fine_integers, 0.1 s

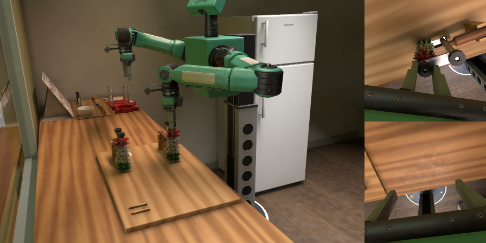R 493 -86 310, 0 0 -100, 0 -100 0, 110. L 410 408 179, -1 0 -100, -48 -88 0, 26. Base. Camera 768 1620 580, -30 -91 -30, -94 33 -4
49344,-8645,30998,31399,-4,-33,11000,40956,40831,17854,30425,-7796,-227,2631,0,0,0

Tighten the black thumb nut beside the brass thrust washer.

49371,-8636,30993,31388,-4,-31,11000,40971,40810,17844,30489,-7814,-275,3731,1,-3,-3
